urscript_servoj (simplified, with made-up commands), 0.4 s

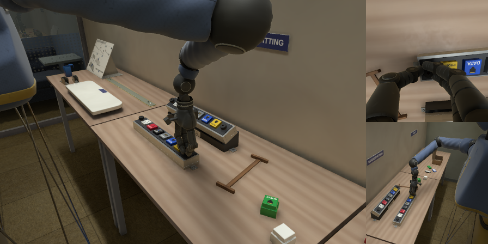R joints 75 48 -104 113 -70 -19 73, 603 -257 851, 0 0 -100, 17 99 0, 5, tips 0 -18 175, 15 -2 171, -15 21 179. Torso joints 865. Base. Camera 92 -992 1396, 51 75 -43, 82 -58 -4
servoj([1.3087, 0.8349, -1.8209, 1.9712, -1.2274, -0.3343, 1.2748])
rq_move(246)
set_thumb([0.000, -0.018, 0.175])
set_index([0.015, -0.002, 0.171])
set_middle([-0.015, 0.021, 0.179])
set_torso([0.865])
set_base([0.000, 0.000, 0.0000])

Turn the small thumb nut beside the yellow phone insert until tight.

servoj([1.2909, 0.8359, -1.7887, 1.9637, -1.2428, -0.3430, 1.7615])
rq_move(255)
set_thumb([0.000, 0.007, 0.163])
set_index([0.015, 0.013, 0.178])
set_middle([-0.015, -0.014, 0.163])
set_torso([0.864])
